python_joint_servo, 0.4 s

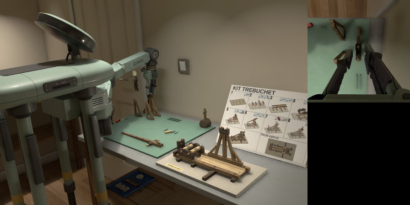R joints -52 113 91 55 81 102 -93, 809 286 987, 0 18 -98, 100 0 0, 28. Torso joints 589. Base. Camera -460 -1110 1454, 65 71 -28, 71 -69 -8
arm.servo_j([-0.909, 1.968, 1.596, 0.968, 1.406, 1.789, -1.620])
arm.gripper.move(0.028)
torso.move(0.589)
base.move(0.000, 0.000, 0.000)

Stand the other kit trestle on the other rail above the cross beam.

arm.servo_j([-0.934, 1.936, 1.606, 1.028, 1.415, 1.749, -1.653])
